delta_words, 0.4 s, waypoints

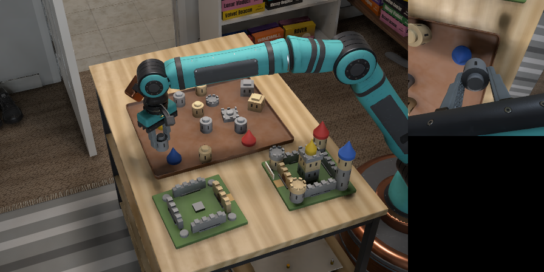R -167 1069 1202, 0 100 1, -73 1 -69, 38. Camera 1165, -2 66 75, 100 4 0

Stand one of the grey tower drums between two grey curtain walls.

R right 12 down 1 near 148 ccw 23 close 10
